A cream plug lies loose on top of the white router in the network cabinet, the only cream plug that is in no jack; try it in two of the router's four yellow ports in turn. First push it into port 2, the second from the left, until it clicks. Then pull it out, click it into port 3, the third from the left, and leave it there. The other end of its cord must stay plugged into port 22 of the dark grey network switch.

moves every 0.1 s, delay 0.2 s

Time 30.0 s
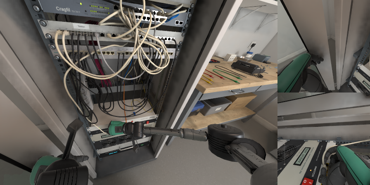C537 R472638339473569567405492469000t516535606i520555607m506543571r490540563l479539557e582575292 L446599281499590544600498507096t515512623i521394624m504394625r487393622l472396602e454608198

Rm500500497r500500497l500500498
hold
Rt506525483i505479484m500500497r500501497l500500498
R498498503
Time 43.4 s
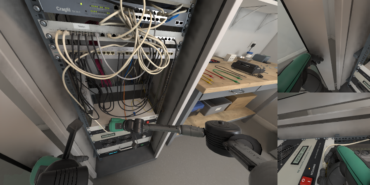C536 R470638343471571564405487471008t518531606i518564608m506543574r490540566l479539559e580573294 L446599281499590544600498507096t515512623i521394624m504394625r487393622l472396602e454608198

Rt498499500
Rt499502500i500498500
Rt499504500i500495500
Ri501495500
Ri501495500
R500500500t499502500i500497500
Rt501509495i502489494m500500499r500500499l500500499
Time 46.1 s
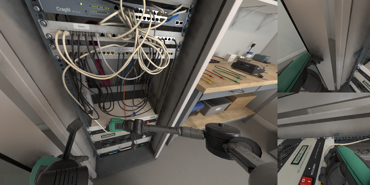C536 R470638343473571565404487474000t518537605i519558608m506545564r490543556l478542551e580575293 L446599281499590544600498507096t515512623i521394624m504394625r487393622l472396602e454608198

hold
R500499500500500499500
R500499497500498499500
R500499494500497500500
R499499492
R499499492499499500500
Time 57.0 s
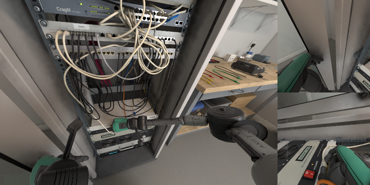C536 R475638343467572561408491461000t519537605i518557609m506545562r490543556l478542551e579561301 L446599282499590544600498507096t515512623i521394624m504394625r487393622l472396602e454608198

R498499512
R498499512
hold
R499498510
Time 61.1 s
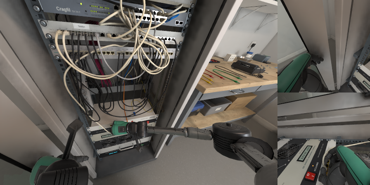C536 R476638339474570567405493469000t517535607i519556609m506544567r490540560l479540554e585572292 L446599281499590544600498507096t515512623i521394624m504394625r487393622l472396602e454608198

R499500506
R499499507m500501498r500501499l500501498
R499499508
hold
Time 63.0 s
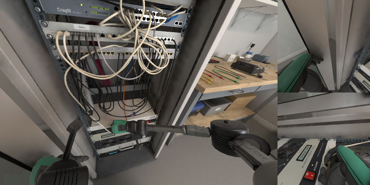C536 R475638342473570566405493469001t519535606i519556608m506545563r490542556l478542551e583571295 L446599282499590544600498507096t515512623i521394624m504394625r487393622l472396602e454609199

R500500511
R500500507
R500500502
R500499498
R500499497
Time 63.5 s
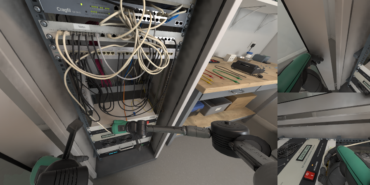C536 R476638341474570567405493469001t518535607i519556609m506545563r490542556l478542551e584571294 L446599282499590544600498507096t515512623i521394624m504394625r487393622l472396602e454608198

R500499496
R500499495
Ri505475480r500501500
Rt503524483
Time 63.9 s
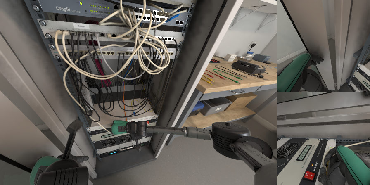C537 R476638340474570567405494470000t518536607i519555609m506545563r490542556l478542551e585572292 L446599281499590543600498507096t515512623i521394624m504394625r487393622l472396602e454608198

hold
R500498498 L500499500
hold
R499499499t503523484i505478482
R499499500t502517489i503484488m500499503r500499502l500499501
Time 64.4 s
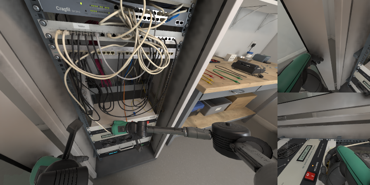C537 R476638340474570567405494470000t518538606i519554608m506545563r490543556l478542551e585572292 L446599281499590543600498507096t515512623i521394624m504394625r487393622l472396602e454608198

R500499500t500503498i500498496m500499506r500499503l501498505
Rt500494500i499509499m500498508r500498508l501498508
Rt499492502i498511500m500500505r500498507
Rt500491502i499510500m500500503l500499504
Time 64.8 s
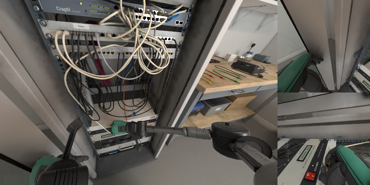C537 R476638340474570567405494469000t518537606i519555608m506544567r490542559l478540554e584572292 L446599281499590543600498507096t515512623i521394624m504394625r487393622l472396602e454608198

Rt499494500i499508500m500500502r500500502
Rt499496499m500500502
Rm500500503r500500501
R499498498t499495500i499506501
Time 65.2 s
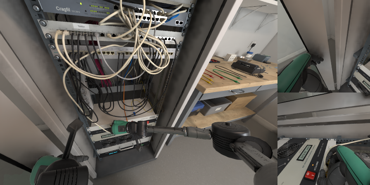C537 R476638340474569567405493469011t518528607i518565607m506543572r490540565l478539559e584572292 L446599281499590544600498507096t515512623i521394624m504394625r487393622l472396602e454608198

R501493492t499494500i499507500
R505488484i499506500
R510490473
R513494464500501500500
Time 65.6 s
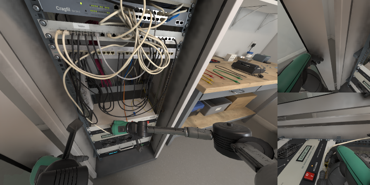C537 R477636337474569567405494469018t517523606i517570607m506543574r490540566l478539559e587572291 L446599281499590543600498507096t515512623i521394624m504394625r487393622l472396602e455608198

R516497459t501500501i500500501
R517498461500502500500t501502501i500498501
R515499468t501503500i501496500
R511500475
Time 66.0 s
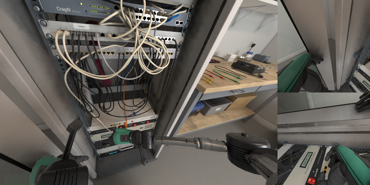C536 R482634324474569567405493470020t517523606i517572608m506543574r490540566l478539559e594575284 L446599281499590544600498507096t515512623i521394624m504394625r487393622l472396602e454608198

R506500485t500502500
Ri500499500
hold
hold
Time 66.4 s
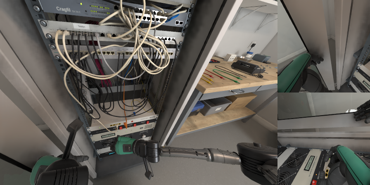C536 R486634315475569568404493471015t517526606i518568608m506543574r490540566l478539559e601576277 L446599282499590544600498507096t515512623i521394624m504394625r487393622l472396602e454608198

hold
hold
hold
hold
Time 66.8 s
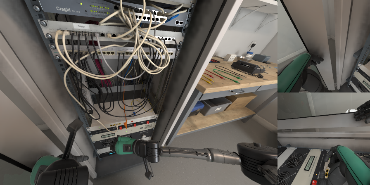C536 R486634315475569567404493471014t517527607i517568608m506543574r490540566l478539559e601576277 L446599282499590544600498507096t515512623i521394624m504394625r487393622l472396602e454608198

hold
hold
hold
hold
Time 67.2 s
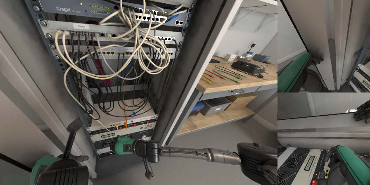C536 R486634315475569567404493471014t517527607i517568608m506543574r490540566l478539559e601576277 L446599282499590544600498507096t515512623i521394624m504394625r487393622l472396602e454608198

hold
hold
hold
hold
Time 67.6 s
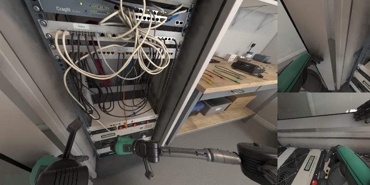C536 R486634315475569567404493471014t517527607i517568608m506543574r490540566l478539559e601576277 L446599282499590544600498507096t515512623i521394624m504394625r487393622l472396602e454608198

done
